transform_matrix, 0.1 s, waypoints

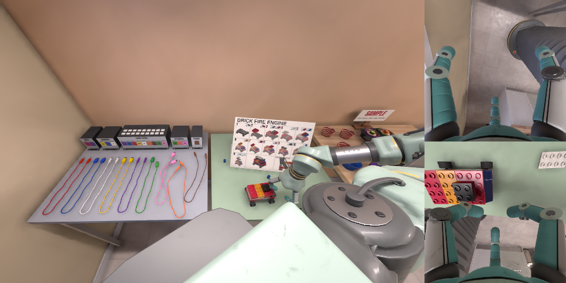R 177 -462 112, 0 1 -100, -79 -61 -1, 44, tips 0 -30 133, 26 15 133, -26 15 133. L 269 408 429, 0 0 -100, 25 -97 0, 142, tips 0 82 147, 71 -41 147, -71 -41 147. Base. Head -31 45. Camera 92 -42 723, 60 -36 -71, -51 -86 0
right matrix: 0.610 -0.793 0.004 0.177 -0.793 -0.610 0.007 -0.462 -0.003 -0.007 -1.000 0.112; gripper: 0.044; thumb: 0.000 -0.030 0.133; index: 0.026 0.015 0.133; middle: -0.026 0.015 0.133
left matrix: 0.967 0.255 0.000 0.269 0.255 -0.967 0.003 0.408 0.001 -0.003 -1.000 0.429; gripper: 0.142; thumb: 0.000 0.082 0.147; index: 0.071 -0.041 0.147; middle: -0.071 -0.041 0.147
base: 0.000 0.000 0.000
head: -0.540 0.787

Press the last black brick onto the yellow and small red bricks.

right matrix: 0.564 -0.826 0.003 0.090 -0.826 -0.564 0.008 -0.517 -0.005 -0.007 -1.000 0.059; index: 0.025 0.015 0.132
left matrix: 0.969 0.247 -0.003 0.270 0.247 -0.969 -0.004 0.408 -0.004 0.004 -1.000 0.429
head: -0.553 0.787
